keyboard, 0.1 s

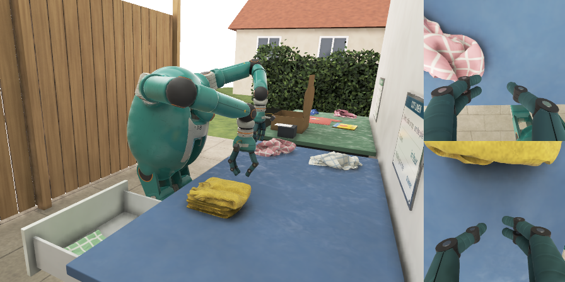R 137 404 1058, 0 100 0, -89 0 46, 26, tips 0 -22 145, 12 21 147, -12 21 147. L 258 369 1465, 2 100 0, -51 1 -86, 44, tips 0 31 146, 12 -30 147, -12 -30 147. Base. Camera 1290, 1 26 97, 100 -4 0

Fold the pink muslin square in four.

L> d1 f2 w8 e4 x1
